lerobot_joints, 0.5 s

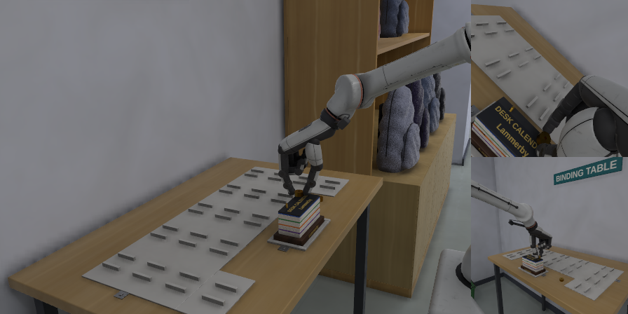R joints 11 -12 126 15 38 -48, 538 -16 101, 0 1 -100, 98 19 0, 7, tips 19 46 177, 22 86 179, 9 63 100, -14 58 89, -30 57 80. Torso joints 376. Base. Camera 137 1026 542, 47 -83 -30, -88 -48 -5
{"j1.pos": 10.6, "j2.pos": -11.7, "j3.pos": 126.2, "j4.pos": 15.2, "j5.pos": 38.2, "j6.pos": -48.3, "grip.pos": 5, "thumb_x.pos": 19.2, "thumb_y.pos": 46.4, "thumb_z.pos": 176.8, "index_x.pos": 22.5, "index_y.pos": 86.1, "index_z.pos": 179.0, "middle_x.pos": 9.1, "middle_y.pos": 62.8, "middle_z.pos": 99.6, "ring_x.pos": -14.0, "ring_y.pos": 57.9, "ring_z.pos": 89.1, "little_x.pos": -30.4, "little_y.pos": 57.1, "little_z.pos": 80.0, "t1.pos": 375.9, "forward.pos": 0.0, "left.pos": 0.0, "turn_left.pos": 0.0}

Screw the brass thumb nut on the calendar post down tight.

{"j1.pos": 10.6, "j2.pos": -11.7, "j3.pos": 126.2, "j4.pos": 15.0, "j5.pos": 38.2, "j6.pos": -48.1, "grip.pos": 6, "thumb_x.pos": 7.0, "thumb_y.pos": 46.6, "thumb_z.pos": 176.0, "index_x.pos": 35.7, "index_y.pos": 85.4, "index_z.pos": 178.2, "middle_x.pos": 9.1, "middle_y.pos": 62.7, "middle_z.pos": 98.9, "ring_x.pos": -14.1, "ring_y.pos": 58.0, "ring_z.pos": 88.3, "little_x.pos": -30.2, "little_y.pos": 57.5, "little_z.pos": 79.6, "t1.pos": 375.9, "forward.pos": 0.0, "left.pos": 0.1, "turn_left.pos": 0.0}
